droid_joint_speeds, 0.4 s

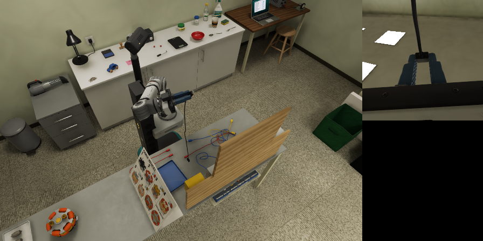R joints 128 25 47 110 100 -67, -78 -506 769, 89 -37 27, 38 93 1, 20. Torso joints 420. Base. Camera -477 -1093 1481, 33 53 -78, 85 -53 -1

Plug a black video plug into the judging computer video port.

[0.01, 0.05, -0.04, 0.05, 0.00, -0.01, 1.00, 0.000, 0.000, 0.000, 0.000]
